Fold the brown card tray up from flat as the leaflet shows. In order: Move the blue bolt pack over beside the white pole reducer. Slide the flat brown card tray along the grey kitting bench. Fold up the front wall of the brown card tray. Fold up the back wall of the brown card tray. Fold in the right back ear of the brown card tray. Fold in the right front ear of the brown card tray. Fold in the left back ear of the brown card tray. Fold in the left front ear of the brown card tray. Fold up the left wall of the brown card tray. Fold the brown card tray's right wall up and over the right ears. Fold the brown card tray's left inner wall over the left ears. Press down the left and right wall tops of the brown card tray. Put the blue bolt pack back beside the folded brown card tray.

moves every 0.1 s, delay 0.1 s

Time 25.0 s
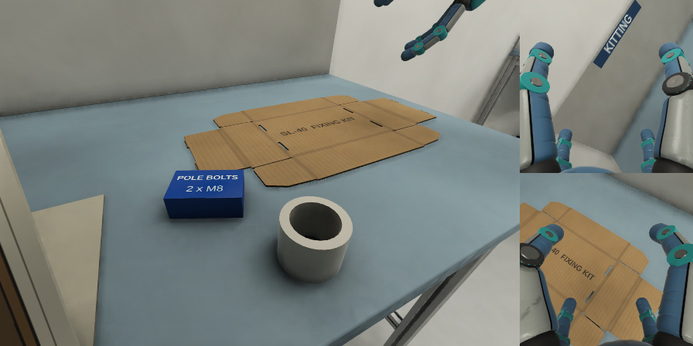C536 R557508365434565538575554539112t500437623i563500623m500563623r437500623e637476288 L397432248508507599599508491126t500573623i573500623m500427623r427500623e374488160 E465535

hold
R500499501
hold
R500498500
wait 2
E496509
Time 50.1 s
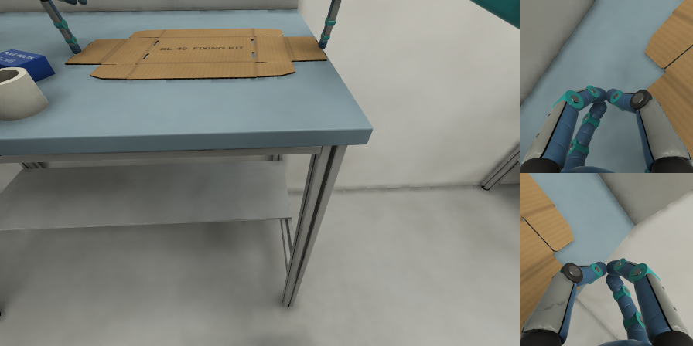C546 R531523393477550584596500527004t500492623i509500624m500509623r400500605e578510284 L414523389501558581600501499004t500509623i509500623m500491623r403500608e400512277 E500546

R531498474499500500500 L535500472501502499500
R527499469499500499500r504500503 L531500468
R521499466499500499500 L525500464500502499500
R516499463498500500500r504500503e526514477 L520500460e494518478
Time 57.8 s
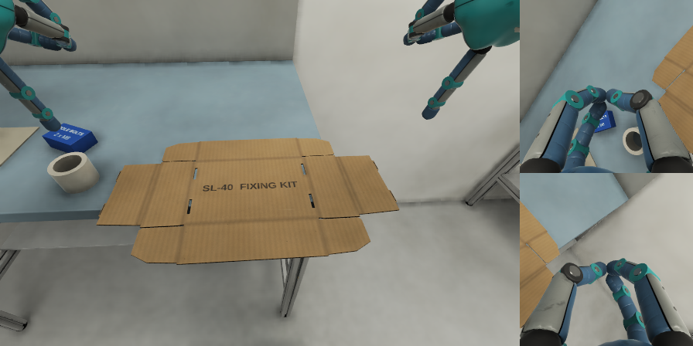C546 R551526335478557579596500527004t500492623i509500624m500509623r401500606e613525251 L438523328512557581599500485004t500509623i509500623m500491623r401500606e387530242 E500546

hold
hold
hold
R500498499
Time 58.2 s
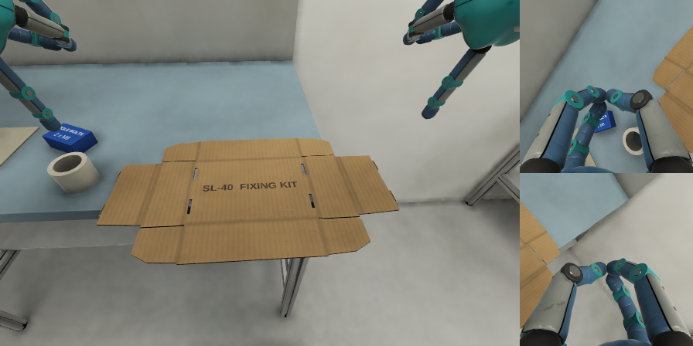C546 R551525335478557579596500527004t500492623i509500624m500509623r401500606e619518254 L438523328512557581599500485004t500509623i509500623m500491623r401500606e388530242 E500546

hold
R497499502 L505500497500502501500
R489503509499498500500 L518505492501508505500
R482507514498496500500e488499516 L529509487502513509500
R479508516498496499500e486499517 L532511485502515510500
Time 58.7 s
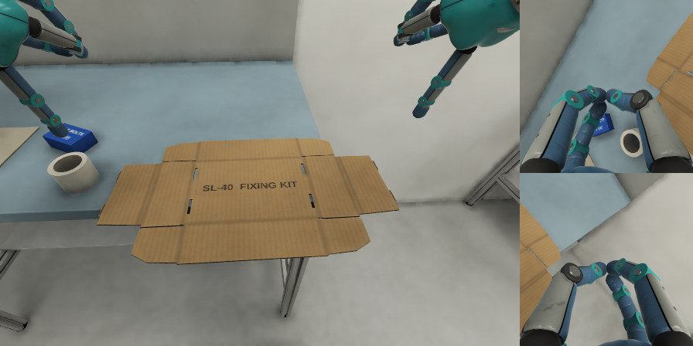C546 R547527338476558578596500529004t500492623i509500624m500509623r401500606e617518255 L444526326515557580597506477004t500509623i509500623m500491623r401500606e388530242 E500546

R479508516499496499500e484500516 L533512483503515510500
R479508514499496500500 L532512481503515510500
R479510513498496500500 L531512480503515510500
R480510513498496499500 L531512480503515510500e502501503
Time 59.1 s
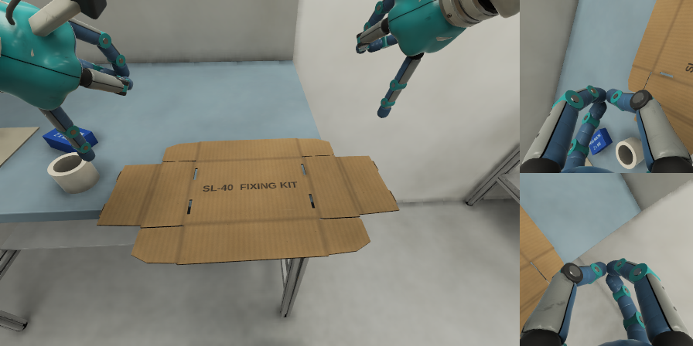C546 R537533345472561574594500535004t500492623i509500624m500509623r401500606e608518264 L460532318525557578586524455004t500509623i509500623m500491623r401500606e390532242 E500546

R479510512499496499500 L530513480503515510500
R479511512499496500500 L529514479504515510500
R478511511498495500500 L528514477504515509500
R479511510498495499500 L527515476504515509500
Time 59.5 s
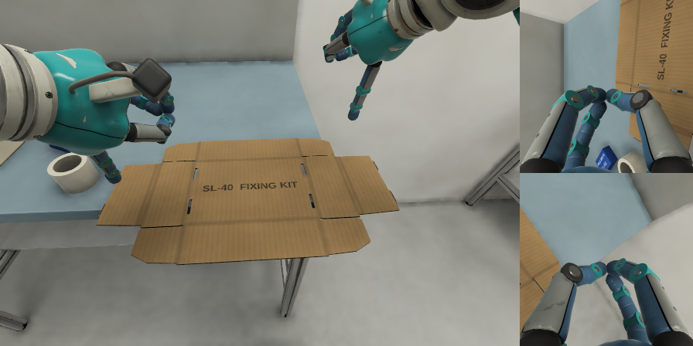C546 R528538350468563571591500541004t500492623i509500624m500509623r401500606e602519268 L472538309533557575571538440004t500509623i509500623m500491623r401500606e392532242 E500546

R479512509498496499500 L526515476504515509500e503501502
R478513508498496499500 L525515475505515509500
R478513508499496499500e483497510 L524516474505515509500
R478513506499496499500 L523516472505515509500
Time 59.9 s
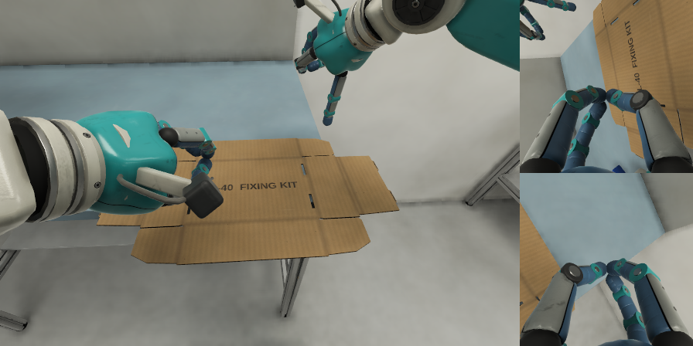C546 R519544354465565567588500547004t500492623i509500624m500509623r401500606e594519272 L483546299541557571550551430004t500509623i509500623m500491623r401500606e394534242 E500546

R478513506498496500500 L522515471506515509500
R478514505498495500500 L521516469506515508500
R478514504499495499500 L519517469506515508500e504503500
R479515503499496499500 L518517471506515508500
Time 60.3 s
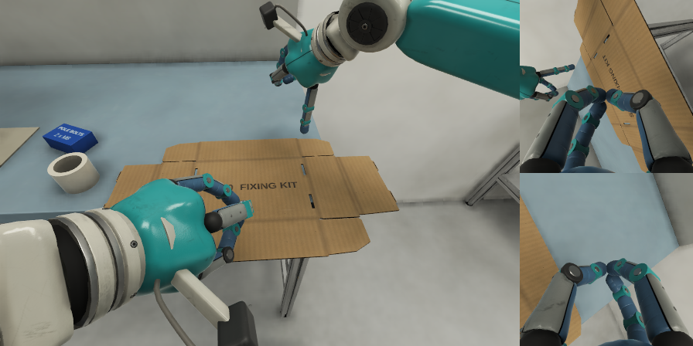C546 R509551357461567563585500553004t500492623i509500624m500509623r401500606e586518276 L493554286549557566525563426004t500509623i509500623m500491623r401500606e396536240 E500546

R479515503498496499500 L517517473506515508500
R479516502498496499500 L516518474506515508500
R482516501499497499500 L515519477507515508500
R491514500 L514520482508515507500
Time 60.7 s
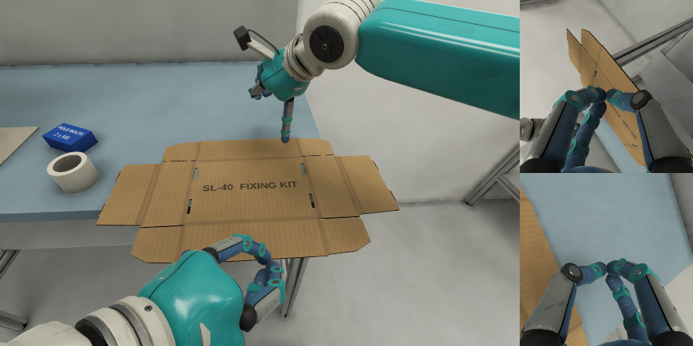C546 R499559358458569559582500558004t500492623i509500624m500509623r401500606e577517278 L501563274556558559500572430004t500509623i509500623m500491623r401500606e399537240 E500546

R498513499500499500500 L513521485507515507500e505498510
R500514499 L512523486507515507500e505497512
R499511500 L510525488508515507500e506498511
R500508499r499500499 L509526489508515507500
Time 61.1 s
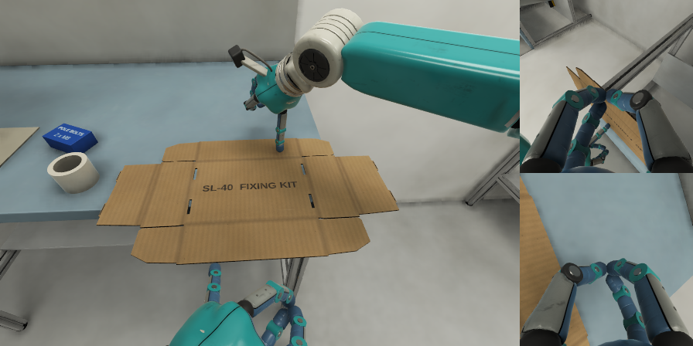C546 R497564359458569558581500559004t500492623i509500624m500509623r401500605e573518278 L507574267563558553477578442004t500509623i509500623m500491623r401500606e401537244 E500546

L508521498507513505500
L505510516503507503500
Rr499500499 L502501525
L501498516
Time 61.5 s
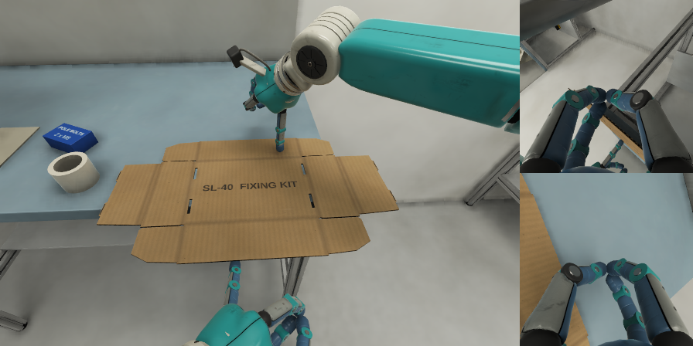C546 R497564359458571557580499559004t500492623i509500624m500509623r401500606e572517279 L510581270566558548464580453004t500509623i509500623m500491623r401500606e404535249 E500546

hold
hold
Rr500500499 L498480502e496493510
L496462504e493487518
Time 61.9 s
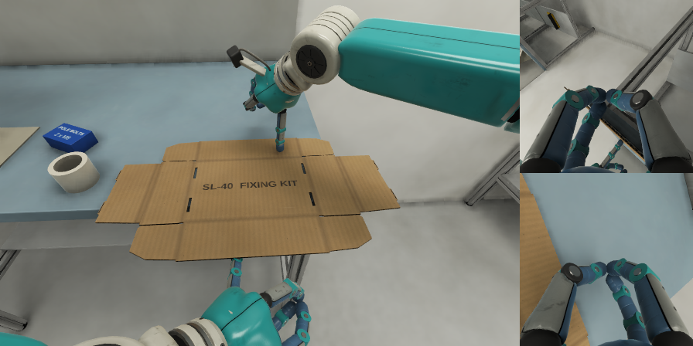C546 R497564359459571557580499559004t500492623i509500624m500509623r401500606e572517279 L510580272566558548464580452004t500509623i509500623m500491623r401500606e404534252 E500546

Rr499500498 L495457506e493485520
Rr497500497 L495458508e494484519
L494459513e494482521
L494460517e494480523
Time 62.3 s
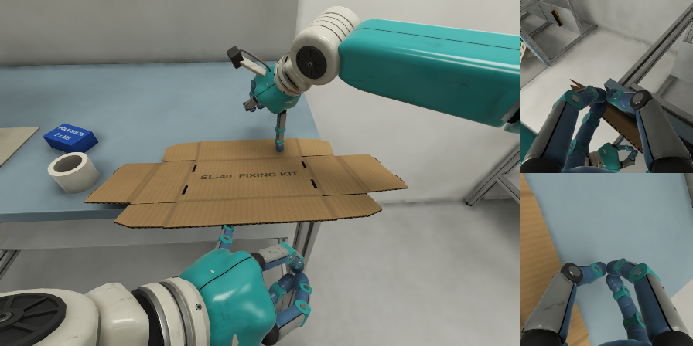C546 R497565359459571557581499559004t500492623i509500624m500509623r402500607e572517279 L507562275566558547464580452004t500509623i509500623m500491623r402500607e401528260 E500546

Rr498500498 L493462521e494477524
L493463524e494474524
L493467527e493472523
Rr499500499 L494473525e494475519
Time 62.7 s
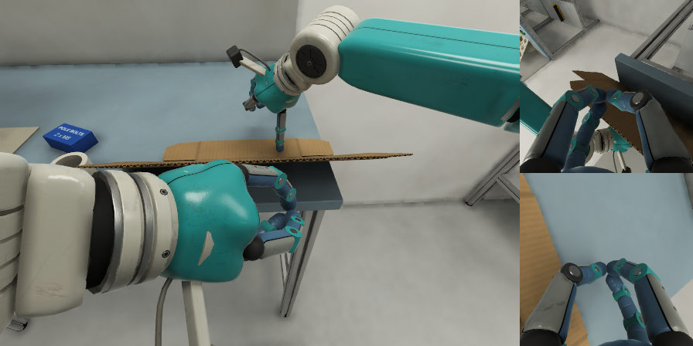C546 R497564359459571557580499559004t500492623i509500624m500509623r401500606e572517279 L505546285566558547464580452004t500509623i509500623m500491623r403500608e398518270 E500546

L500497503e500498502
L506522478e507523483
L508536468e509533473
R502503497 L508540471e508531471
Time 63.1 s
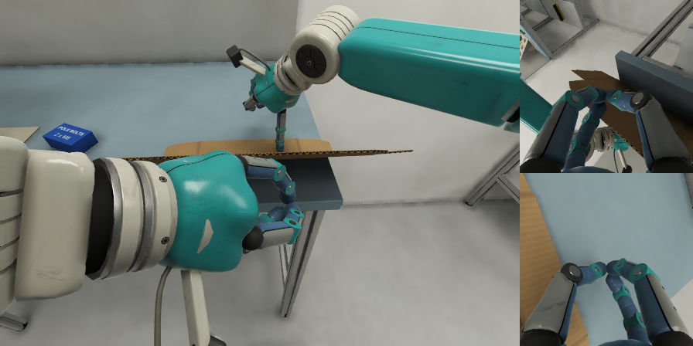C546 R497564359459571557581500559004t500492623i509500624m500509623r401500606e572517279 L506551281566558548464580452004t500509623i509500623m500491623r402500607e399521268 E500546

R499487493503498503500e512501499 L507540478e506526473
R493470487503494503500r499500499 L506538484e506520477
R484467477504492503500 L506535488e505515481
R477478466503492503500 L504532492e505512485
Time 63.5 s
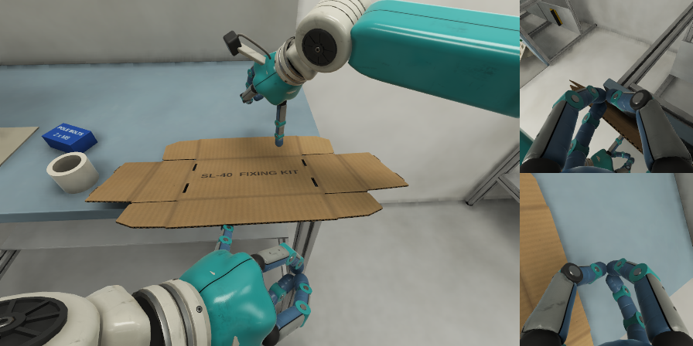C546 R495557354454569556577500564004t500492623i509500624m500509623r401500606e576516279 L508567274566558548464580452004t500509623i509500623m500491623r402500606e401529259 E500546

R472489462502492502500 L503529496e505510487
R470497462502492502500 L503526498e505508489
R471509465502492502500 L502515499e504505494
R474519470501493501500 L500504499e501502498
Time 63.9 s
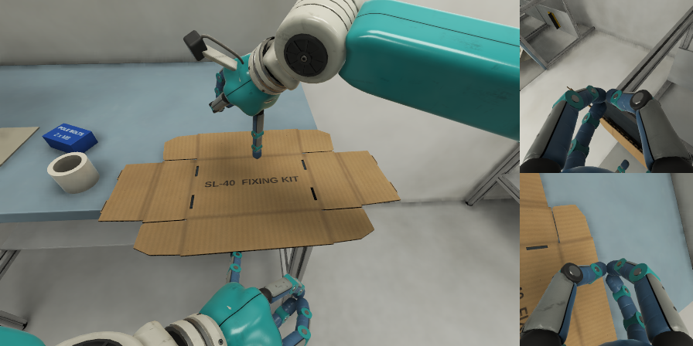C546 R481555336444565551567500574004t500492623i509500624m500509623r401500606e575522275 L510580273566558548464580452004t500509623i509500623m500491623r402500606e404534252 E500546

R484521482501496501500 L500499499
R495519494
R500518499
R501516500
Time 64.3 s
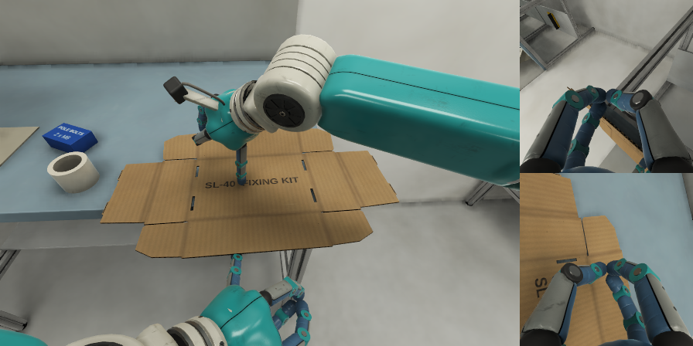C546 R477562332441564550565500576004t500492623i509500624m500509623r400500605e572525272 L510580272566558548464580452004t500509623i509500623m500491623r402500607e404534252 E500546

R502517500r501500500
Rr500500499
Rr498500498
R502514500r496500496
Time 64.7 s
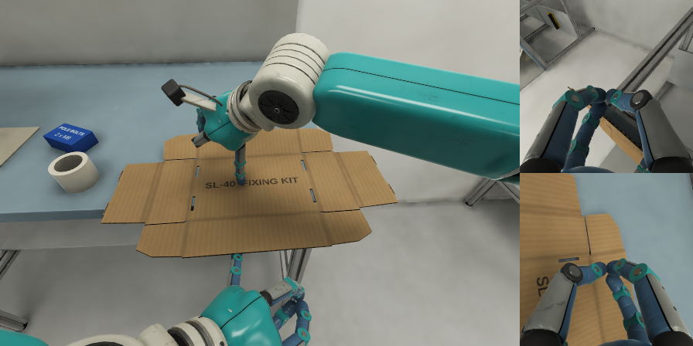C546 R476563332443567548564499577004t500492623i509500624m500509623r403500608e571524273 L510580273566558548464580452004t500509623i509500623m500491623r402500607e404534252 E500546

Rr496500496 L500497502
R503514500502501504500 L503491504
R503514500 L506485507
L505479508
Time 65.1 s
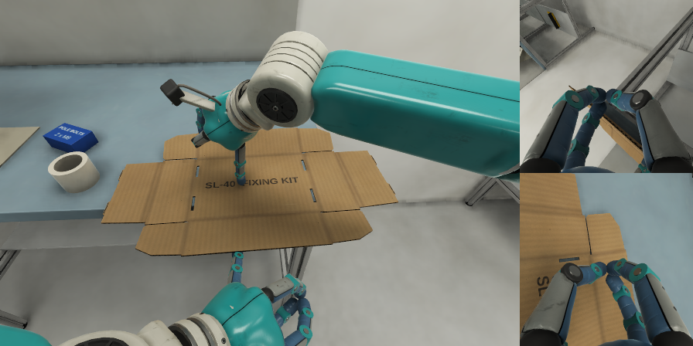C546 R476563332443567548564499577004t500492623i509500624m500509623r403500607e571524274 L511578273566558548465580451004t500509623i509500623m500491623r402500607e405533254 E500546

L503474509e501490517
L501474513e499487520
L500477518e499486519
L499482523e498486519
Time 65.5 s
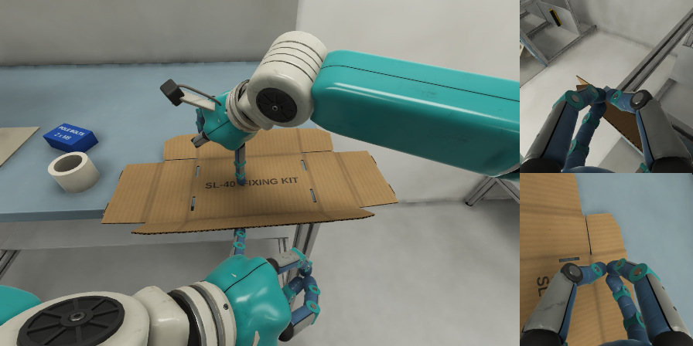C546 R476563332444568547564499577004t500492623i509500624m500509623r403500607e571524274 L511569278566558547465580451004t500509623i509500623m500491623r402500607e404529260 E500546

L498487526e498485519
L498492528e498486517
L498498528e499487515
L497504527
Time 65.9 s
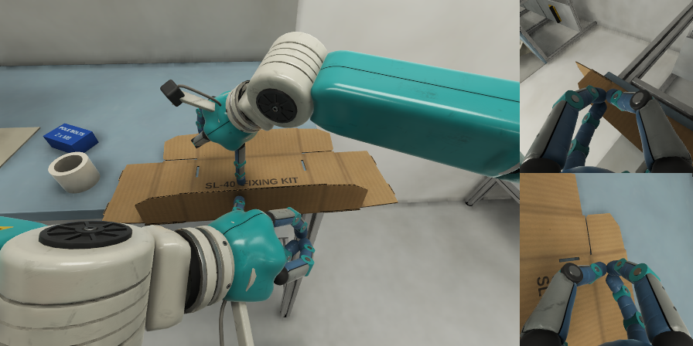C546 R476563332443567548564499577004t500492623i509500624m500509623r403500607e571524274 L510566287566558548465580451004t500509623i509500623m500491623r403500608e404525265 E500546

L497508525
L497506517
L498501506
L499493493
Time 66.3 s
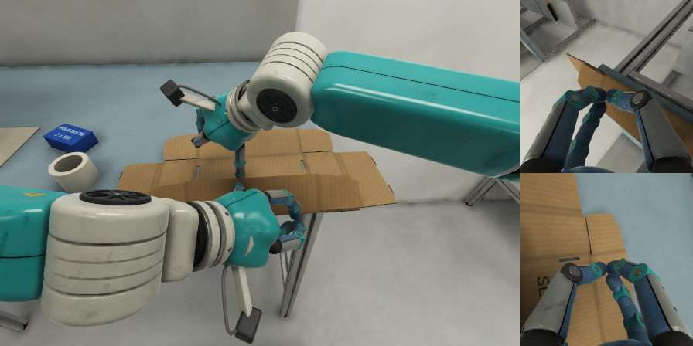C546 R476563332443567548564499577004t500492623i509500624m500509623r403500607e571524274 L510568294566558548465580452004t500509623i509500623m500491623r403500607e404523268 E500546

L500486483
L500478486
R503511501 L501473495499499499500e499491509
R506499503 L505478509495495497500e505493511
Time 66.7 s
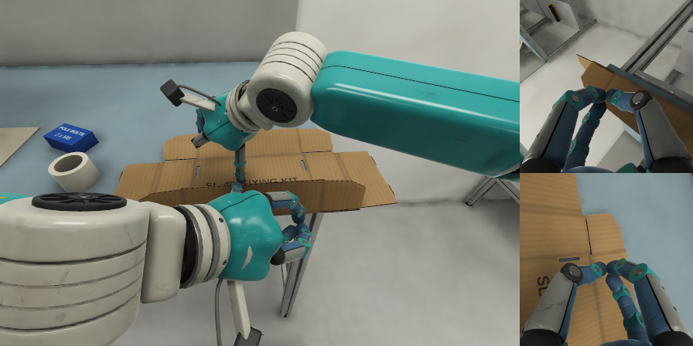C546 R476563332444568547564499577004t500492623i509500624m500509623r403500607e571524274 L510561289566558548465580452004t500509623i509500623m500491623r402500607e403523268 E500546

R509485507503503505500r497500497 L509485520491490495500e511499507
R510473513504504505500r497500497 L511488523489487494500e514502504
R510469515502504503500 L511489521489486493500e515503502
R511475521501504501500r500500499 L510492521490486493500
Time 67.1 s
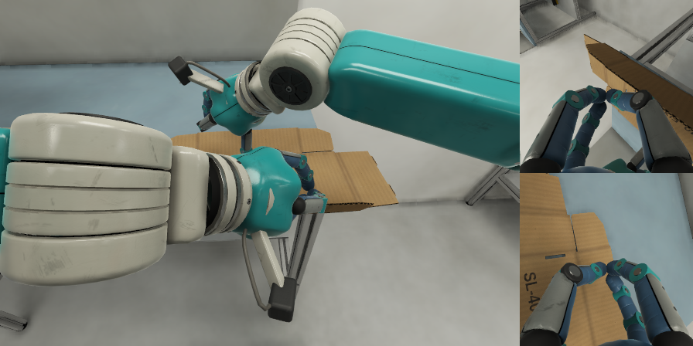C546 R480555337444565551568500574004t500492623i509500624m500509623r401500606e574522275 L514554298562560551482574435004t500509623i509500623m500491623r402500606e408522271 E500546

R512482526501503501500 L510496521490486493500
R514487530501503501500 L509500520490486493500
R513490530r497500497e502485513 L509502519490486493500
R511491530501502500500e499484513 L507502517490487493500
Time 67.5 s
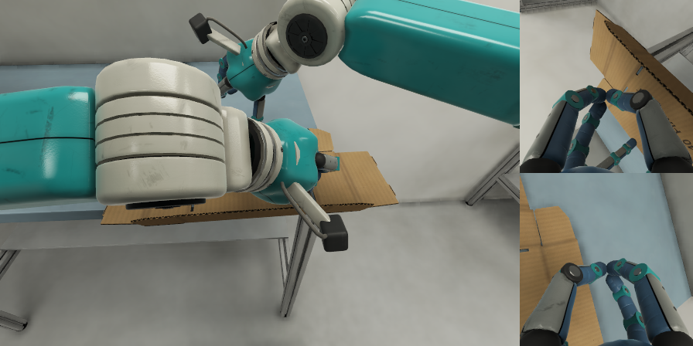C546 R485550348445564554570500571004t500492623i509500624m500509623r404500608e575518278 L518554306558561554502565424004t500509623i509500623m500491623r402500606e414524270 E500546

R511493531501503500500e496485511 L506503517491487493500
R510498532500503500500r499500498 L505504516491486493500
R508504531500503500500 L504504515491486493500
R506510529501503501500r499500499 L502505515491486492500
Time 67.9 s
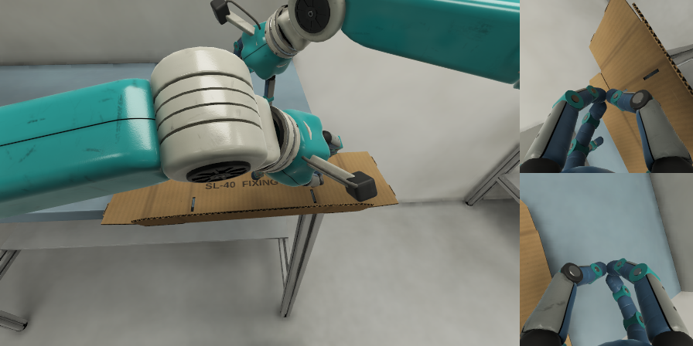C546 R490549362447564557573500568004t500492623i509500624m500509623r402500606e573511283 L520556314553563556525551418004t500509623i509500623m500491623r402500606e421528267 E500546

R504514525r497500497 L500505514492486492500
R502509514500501500500r497500497 L500502508495492496500
R501502504r499500499 L500499502499497499500
hold
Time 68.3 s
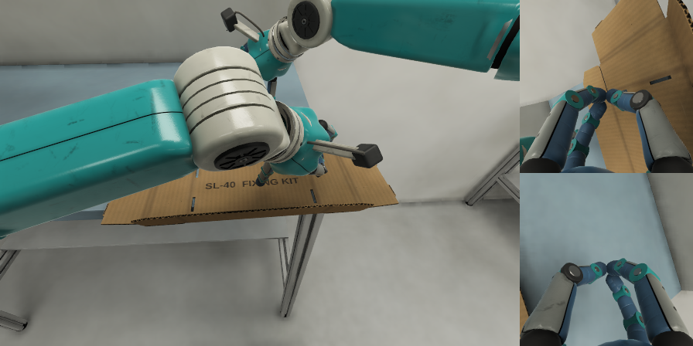C546 R492554371448563558575500566004t500492623i509500624m500509623r401500606e566508285 L520558319550565557542540418004t500509623i509500623m500491623r402500606e426531264 E500546

hold
L500499499
hold
R500502499 L500504499
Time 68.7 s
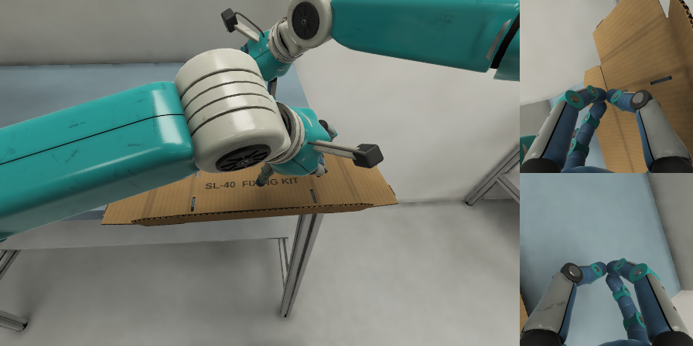C546 R492554371448563558575500566004t500492623i509500624m500509623r401500606e566508286 L520559319550564558543540419004t500509623i509500623m500491623r402500606e426531264 E500546

R500510499 L501512499e500501499
R500516499499500499500 L501519499
R500517499 L500520500
R500512496 L500515499
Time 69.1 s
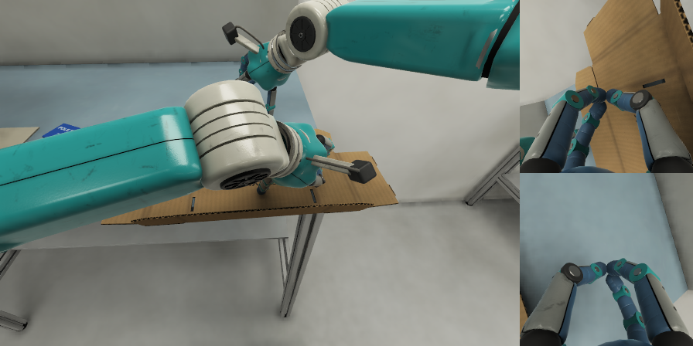C546 R492559371449564558575500566004t500492623i509500624m500509623r401500606e563509285 L521564319550564558542541419004t500509623i509500623m500491623r400500605e426532263 E500546

R501507491 L498515499r500500499
R501499490
R500491491 Lr498500498
R500486488498500501500r498500498e516503499
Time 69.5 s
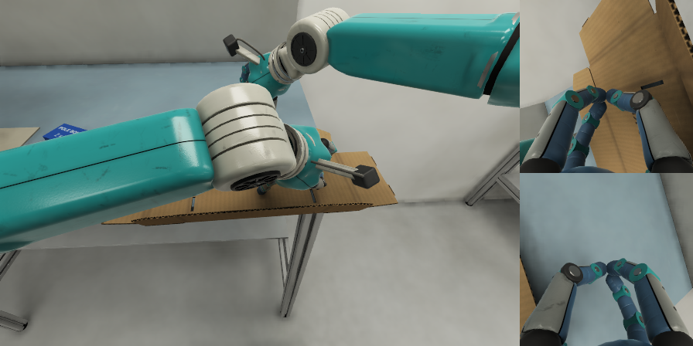C546 R492561368449564558575499567004t500492623i509500624m500509623r404500609e566512283 L521565319547566558540543419004t500509623i509500623m500491623r401500606e428532264 E500546

R500484485497500503500e519503499
R502483482497501506500
R505484479496501509500r495500495 Lr499500499
R507486476495501511500
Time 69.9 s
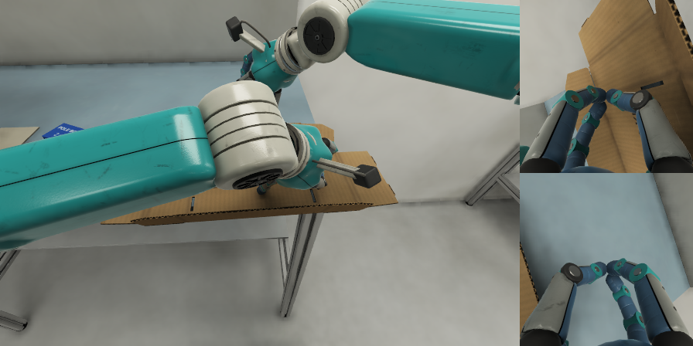C546 R494553361444561556574507567004t500492623i509500624m500509623r407500611e576514281 L522565319547567558540543419004t500509623i509500623m500491623r401500605e428531264 E500546

R509491474495502512500r494500494
R509495474495503512500
R508500475495502510500
R507505476495502509500r494500494
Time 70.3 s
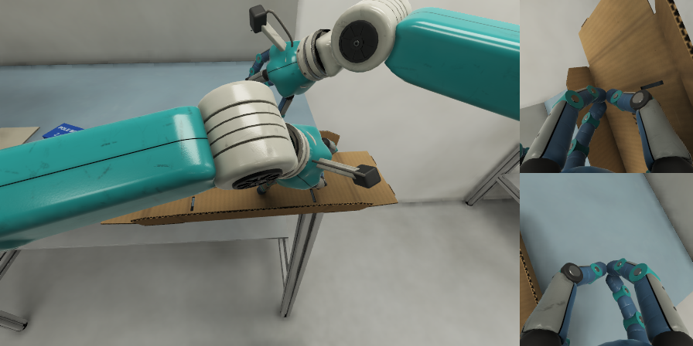C546 R497551352437555554573521565004t500492623i509500624m500509623r408500612e584520275 L522565319547566558540543419004t500509623i509500623m500491623r401500605e428531264 E500546

R507510477495502508500e515513481
R505511483495501506500r493500494
R502506491r493500494
R500496500r493500494
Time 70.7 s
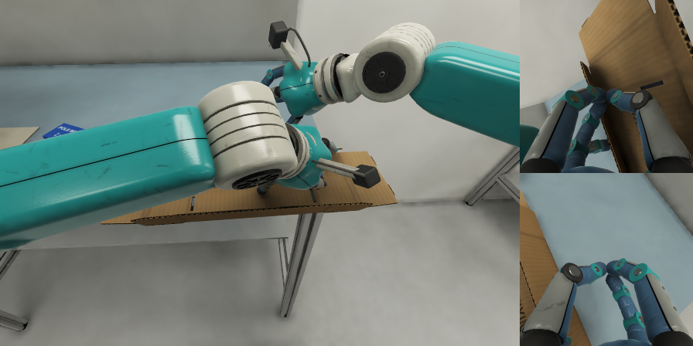C546 R500554345432551553572531562004t500492623i509500624m500509623r413500616e590525268 L521565319547566558540543419004t500509623i509500623m500491623r401500605e428531264 E500546

R498483510r494500494
R501473518r494500494
R506470519
R510472517502499498500r493500495 L495506503498496493500
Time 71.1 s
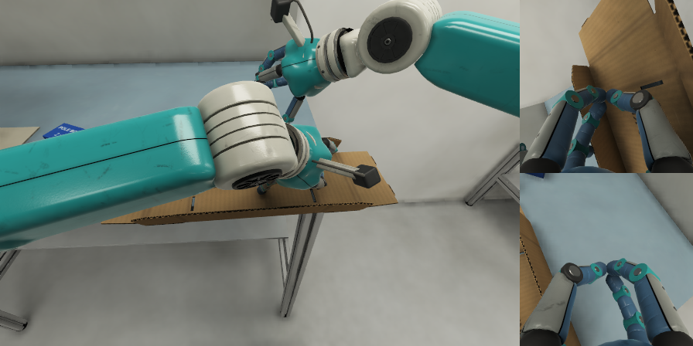C546 R501545350432552552572532562004t500492623i509500624m500509623r409500612e590520273 L522565319547566558540543419004t500509623i509500623m500491623r401500606e428531264 E500546

R512477516506496493500r493500495 L492496509495490491500
R513484514508493490500 L490488513494485489500
R515491513509492489500r498500498 L489481514495484489500r498500498
R515497512509492489500 L489482512495484491500e502502496
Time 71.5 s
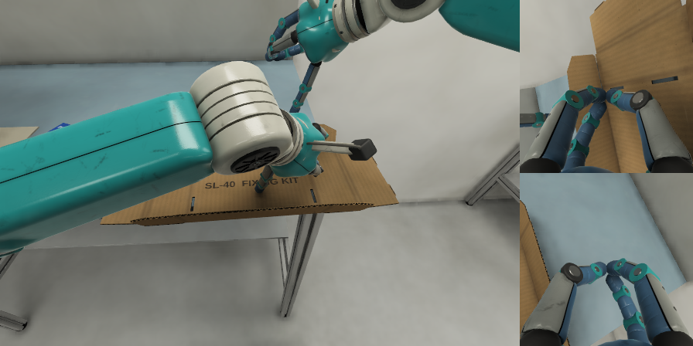C546 R506539356434554552570518569004t500492623i509500624m500509623r402500607e594513277 L518562323544567560556533424004t500509623i509500623m500491623r401500606e429533262 E500546

R515502513509492489500 L488487511495484492500
R513502511507494492500 L486492511495485493500
R506500505 L484496511495485493500
R501498500501500499500 L481497510495484493500
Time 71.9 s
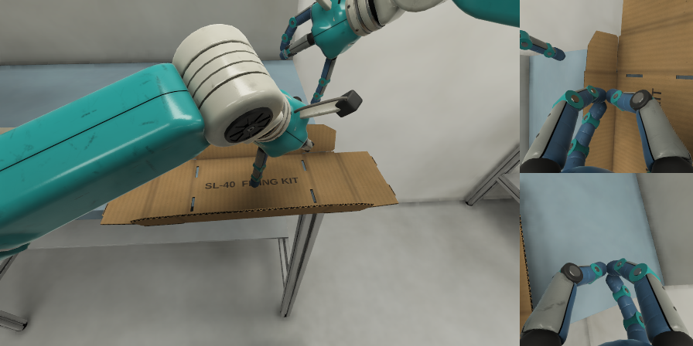C546 R512540361436557552564501577004t500492623i509500624m500509623r402500606e596507280 L512558329537567564575519437004t500509623i509500623m500491623r401500605e430534260 E500546

L479498509496484494500
L477498509496485494500
R500499499 L474498509496485493500e495503494
L472499508496484493500e493504493
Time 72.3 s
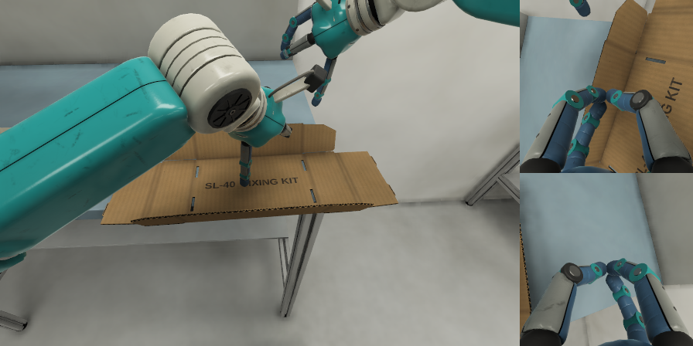C546 R512540361437557552564500577004t500492623i509500624m500509623r402500606e596507281 L502558334528569567589507456004t500509623i509500623m500491623r401500605e431536256 E500546

L470500506496484494500e494505491
L469500505496485493500e494505490
L467500505497485493500e493505489
L465501504497484493500e492505489
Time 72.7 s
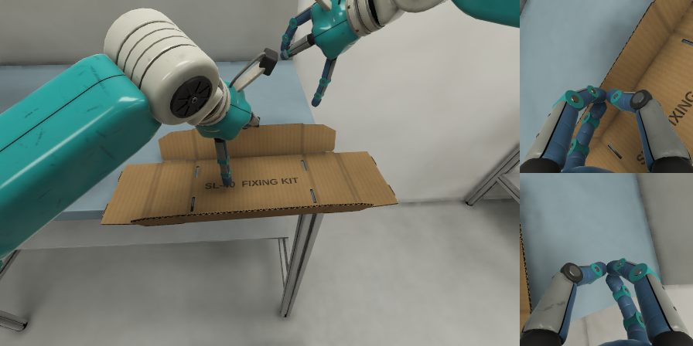C546 R512540361437557552564500577004t500492623i509500624m500509623r402500606e596507281 L486559337518571568598493481004t500509623i509500623m500491623r401500605e427539251 E500546

L464501503497484493500
L472500502498488495500
L487499501
hold
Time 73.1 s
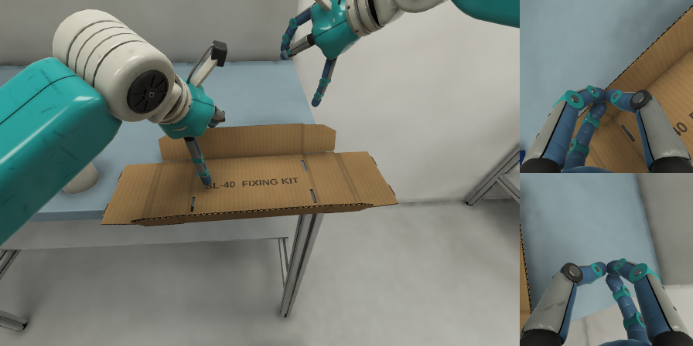C546 R512540361437557552564500577004t500492623i509500624m500509623r402500606e596507281 L475559338512572569599485498004t500509623i509500623m500491623r401500605e424540247 E500546

hold
hold
R509510504e503498500 L500505499
R516522507 L500512499
R514527500 L501514499
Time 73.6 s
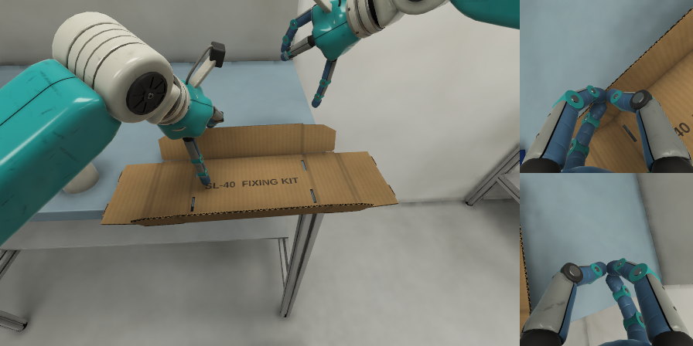C546 R514542362437557552564500577004t500492623i509500624m500509623r402500606e597507281 L475560338512572569599485498004t500509623i509500623m500491623r401500605e424541247 E500546

R508527489 L501513499
R504518478 L500509498
R503507472 L500509497500499500500
R501499470
